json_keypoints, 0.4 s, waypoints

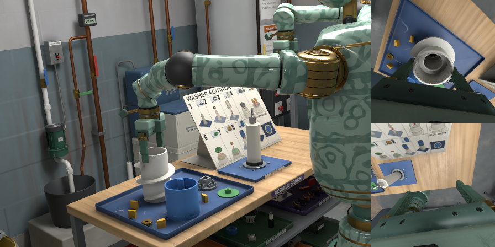R 426 -331 318, 0 0 -100, 0 -100 0, 110. L 581 283 153, 1 0 -100, 23 -97 0, 88. Base. Camera -400 1300 613, 62 -75 -25, -78 -62 -8
{"right": {"points": [426.5, -330.7, 437.6, 426.3, -265.8, 317.6, 426.3, -395.8, 317.6]}, "left": {"points": [580.1, 282.8, 272.6, 593.1, 230.3, 152.6, 568.5, 335.7, 152.7]}, "base": [0.0, 0.0, 0.000]}

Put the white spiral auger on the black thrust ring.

{"right": {"points": [426.2, -331.0, 437.6, 426.1, -266.0, 317.6, 426.1, -396.0, 317.6]}, "left": {"points": [534.6, 207.9, 395.9, 546.4, 160.3, 275.9, 524.7, 256.0, 275.9]}, "base": [0.0, -0.1, 0.000]}
